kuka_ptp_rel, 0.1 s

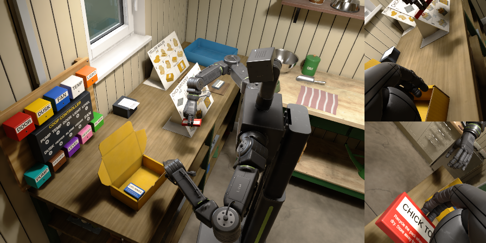R joints 86 68 -90 130 106 -56 -35, 366 -142 197, 0 0 -100, 0 100 0, 45, tips 13 9 104, 20 67 105, 6 66 105, -8 35 47, -18 35 43. L joints 32 79 -42 130 97 -50 -30, 379 204 160, 4 -10 -99, -34 93 -11, 54, tips 13 -9 105, 17 -76 106, 3 -76 106, -10 -77 102, -26 -94 82. Torso joints 796. Base. Camera 213 1075 1210, 13 -76 -64, -97 -21 6

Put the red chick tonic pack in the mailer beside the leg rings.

R: GRIP(30.6)
L: GRIP(54.5)
SET_base({forward 2.3, left 13.5, turn_left 0.12})
